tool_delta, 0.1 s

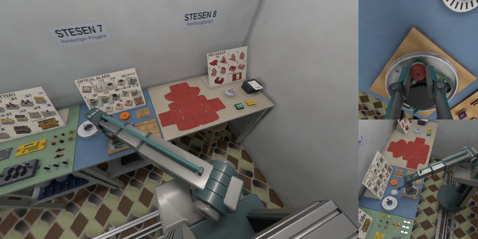R -462 781 433, 1 100 1, 49 -1 87, 24. Base. Camera 830, 0 81 59, 100 0 0

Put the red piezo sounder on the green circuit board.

R500500506501500500490 B500500500
